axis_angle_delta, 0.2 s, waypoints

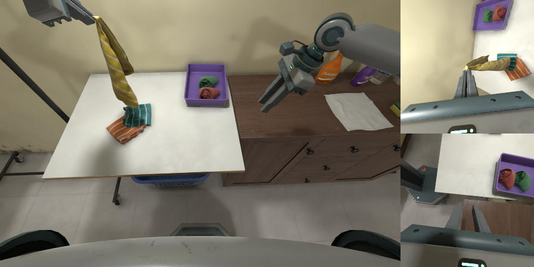R 550 -222 992, 0 34 -94, 100 0 0, 32. L 626 291 1234, 70 0 -72, -69 -27 -67, 2. Base. Head 0 56. Camera 126 0 1445, 56 0 -83, 0 -100 0

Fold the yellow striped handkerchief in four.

right position: 0.3 2.6 0.6; rotation: 1.00 0.01 -0.07 7.5; gripper: 3.5
left position: -1.2 -3.4 0.1; rotation: 0.60 -0.28 -0.75 3.3; gripper: 0.3
base: 0.0 0.0 0.0
head: 0.1 -0.2
